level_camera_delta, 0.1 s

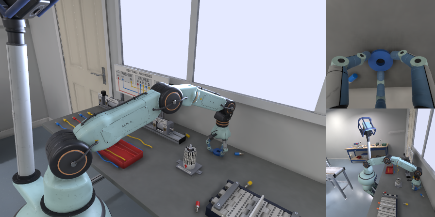R 296 640 936, 0 100 0, -25 1 97, 51, tips 0 -33 146, 28 16 146, -29 17 146. Base. Camera 655, 1 40 92, 100 -2 0

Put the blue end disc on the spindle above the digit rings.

R500498500500500500484t500516495i479488492m520488492 B500500500
